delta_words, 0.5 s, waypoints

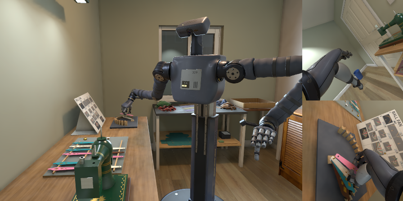R -225 400 1704, -13 99 11, -57 2 -82, 9, tips 17 29 107, 18 63 108, 7 44 70, -10 41 62, -21 40 56. L 394 306 690, -43 70 -57, 42 72 56, 96, tips 15 12 123, 21 -106 124, 4 -106 125, -13 -107 122, -28 -104 102. Base. Camera 459, 0 16 99, 100 1 0

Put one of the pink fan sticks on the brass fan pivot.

R down 7 tipaway 0 close 3t500501499i500497499m500500500r500500499l500500499 L right 0
